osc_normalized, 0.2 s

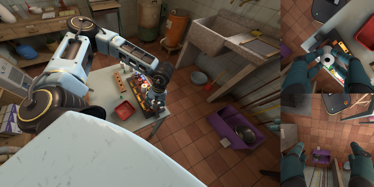R 388 -322 255, 0 0 -100, 38 93 0, 112, tips 19 -66 131, 19 66 131, -19 66 131, -19 -66 131. L 352 113 86, 0 1 -100, -35 94 1, 17, tips 19 17 130, 19 -16 130, -19 -15 130, -19 16 131. Base. Head 35 57. Camera 111 39 548, 44 31 -84, 57 -82 0

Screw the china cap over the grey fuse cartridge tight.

[0.000, 0.000, 0.000, 0.000, 0.000, 0.000, -1.00, 0.000, 0.000, 0.000, 0.000, 0.000, 0.000, 0.000, 0.000, 0.000, 0.000, 0.000, 0.000, 0.000, -0.001, 0.007, 0.000, 0.000, 0.000, 0.96, 0.000, 0.006, 0.000, 0.000, -0.007, 0.004, 0.000, -0.007, 0.003, 0.000, 0.007, 0.004, 0.000, 0.000, 0.000, 0.000, 0.000]
